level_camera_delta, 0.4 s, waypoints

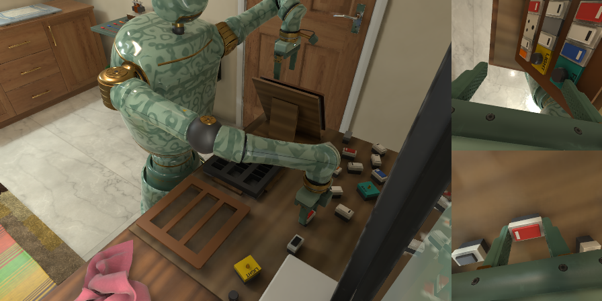R 231 694 550, 0 100 0, 69 0 73, 45. L 214 490 1046, 0 100 0, -59 0 -80, 110. Base. Camera 740, -1 64 77, 100 1 0

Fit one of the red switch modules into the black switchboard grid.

R500488500500500500490 L500500500
